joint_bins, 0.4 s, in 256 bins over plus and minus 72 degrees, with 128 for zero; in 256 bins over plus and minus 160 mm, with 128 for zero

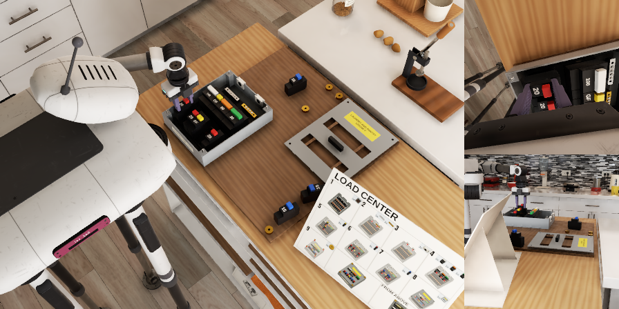R joints -112 107 75 137 68 88 -116, 479 198 103, 0 1 -100, 100 -1 0, 39. Torso joints 616. Base. Camera -8 -806 1476, 30 45 -84, 78 -62 -6

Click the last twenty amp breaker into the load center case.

128 127 131 129 131 126 128 68 128 128 128 128
